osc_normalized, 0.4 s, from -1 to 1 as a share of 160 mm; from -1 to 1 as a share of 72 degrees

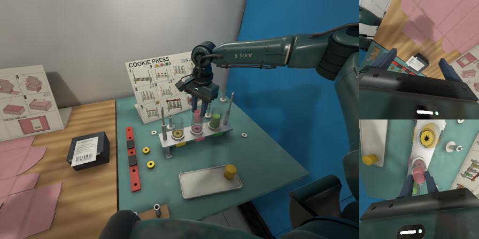R 504 -241 165, -1 0 -100, 88 47 -1, 30. L 432 340 296, 0 0 -100, 88 48 0, 110. Base. Head -19 41. Camera 109 -28 512, 71 -24 -66, -33 -95 0

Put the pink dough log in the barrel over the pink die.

[0.001, 0.000, -0.012, -0.002, -0.006, 0.000, 0.16, 0.000, 0.000, 0.000, 0.000, 0.000, 0.000, -1.00, 0.000, 0.000, 0.000, 0.000, 0.000]
